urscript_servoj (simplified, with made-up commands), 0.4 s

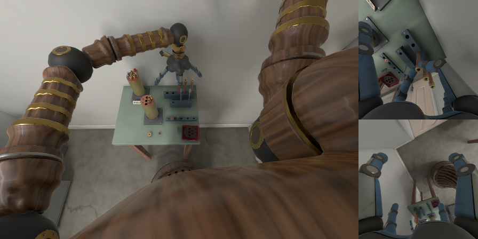R joints 30 107 84 117 72 87 -57, 108 -751 427, 0 0 -100, 0 100 0, 195, tips 0 -110 179, 109 0 179, 0 109 179, -109 0 179. L joints -5 83 -96 76 -96 83 71, 627 -237 180, 0 0 -100, 99 -17 0, 10, tips 0 14 178, 137 0 165, 1 -16 178, -137 0 165. Torso joints 467. Base. Camera 94 -28 829, 39 -16 -91, -37 -93 0
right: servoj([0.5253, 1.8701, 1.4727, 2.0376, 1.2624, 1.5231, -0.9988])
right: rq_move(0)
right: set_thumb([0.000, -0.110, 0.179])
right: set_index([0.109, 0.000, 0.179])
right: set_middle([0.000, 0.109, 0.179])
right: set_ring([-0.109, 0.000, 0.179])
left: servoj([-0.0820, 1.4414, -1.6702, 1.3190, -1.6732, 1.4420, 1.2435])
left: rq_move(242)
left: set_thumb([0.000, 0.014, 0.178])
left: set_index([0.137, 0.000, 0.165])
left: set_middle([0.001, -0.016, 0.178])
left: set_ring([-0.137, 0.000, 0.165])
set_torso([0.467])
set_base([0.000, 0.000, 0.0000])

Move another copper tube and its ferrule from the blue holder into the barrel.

right: servoj([0.5259, 1.8704, 1.4727, 2.0380, 1.2625, 1.5229, -0.9998])
left: servoj([-0.0760, 1.4683, -1.6528, 1.3350, -1.6528, 1.4665, 1.2489])
left: rq_move(255)
left: set_thumb([0.000, -0.001, 0.168])
left: set_index([0.124, 0.000, 0.173])
left: set_middle([0.000, 0.009, 0.163])
left: set_ring([-0.123, 0.000, 0.172])
set_base([0.000, 0.000, -0.0005])
